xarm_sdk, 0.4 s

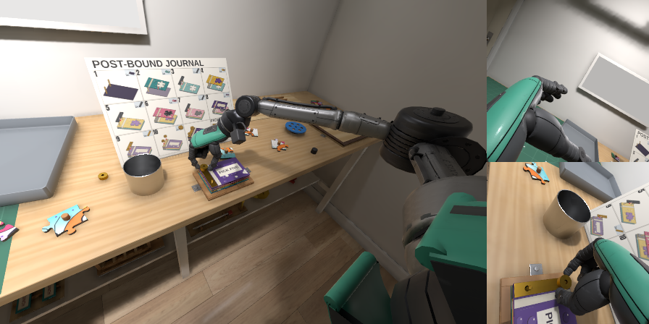R 553 -249 53, -2 0 -100, 61 79 -1, 11, tips 16 29 124, 15 65 125, 7 45 69, -10 42 62, -21 40 56. L 364 393 286, 69 -71 -14, -69 -60 -41, 96, tips 15 12 123, 21 -106 124, 4 -106 125, -13 -107 122, -28 -104 102. Base. Head -37 29. Camera 181 -54 439, 56 -52 -64, -58 -80 15
right.set_servo_cartesian([552.9, -249.4, 53.4, -179.4, -1.0, 142.1])
right.set_gripper_position(100)
right.move_thumb(15.9, 28.5, 123.6)
right.move_index(15.1, 65.2, 125.1)
right.move_middle(6.6, 44.6, 69.3)
right.move_ring(-9.8, 42.0, 61.9)
right.move_little(-21.1, 40.4, 55.6)
left.set_servo_cartesian([363.5, 393.1, 286.1, -109.0, -64.3, -118.2])
left.set_gripper_position(850)
left.move_thumb(15.0, 12.0, 123.1)
left.move_index(21.1, -105.7, 124.2)
left.move_middle(4.0, -106.2, 125.3)
left.move_ring(-12.6, -106.9, 121.5)
left.move_little(-28.1, -104.4, 102.2)
base.move(0.0, 0.0, 0.0)
head.move(-36.7, 29.1)

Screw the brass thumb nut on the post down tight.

right.set_servo_cartesian([552.9, -249.6, 53.5, -179.4, -1.0, 142.1])
right.set_gripper_position(50)
right.move_thumb(-0.6, 34.1, 123.8)
right.move_index(30.5, 60.7, 125.2)
right.move_middle(6.6, 44.5, 68.5)
right.move_ring(-9.8, 41.9, 61.6)
right.move_little(-21.1, 40.5, 55.1)
base.move(0.0, 0.1, 0.0)
